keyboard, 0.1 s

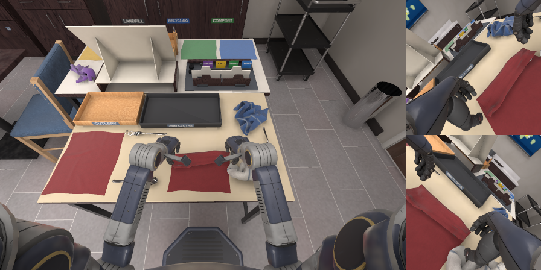R 114 628 321, 0 100 0, -21 0 98, 39, tips 15 20 124, 21 74 125, 4 74 125, -12 74 122, -27 77 109. L -116 631 321, -1 100 0, -20 0 -98, 39, tips 15 -20 125, 21 -74 125, 4 -74 125, -13 -74 122, -27 -77 109. Base. Head 0 56. Camera 706, 0 83 56, 100 0 0

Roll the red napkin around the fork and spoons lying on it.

R> w1 x1 L> f1 w2 x1 B -8 0 0.0
